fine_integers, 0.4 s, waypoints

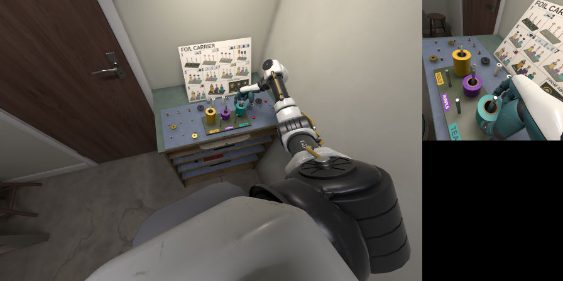R 501 -423 94, -20 32 -92, 86 50 -1, 30, tips 15 16 124, 15 77 125, 7 45 62, -11 43 56, -22 42 51. Base. Camera 59 -35 672, 47 -22 -86, -42 -91 0
50147,-42304,9418,-13929,-24118,-2606,3007,1490,1596,12447,1537,7726,12538,652,4480,6240,-1051,4257,5569,-2211,4189,5052,0,0,0

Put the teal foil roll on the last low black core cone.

50223,-42297,8360,-13951,-24137,-2593,1489,1594,2502,12327,1589,6824,12398,649,4482,6231,-1074,4278,5548,-2166,4190,5042,1,1,1
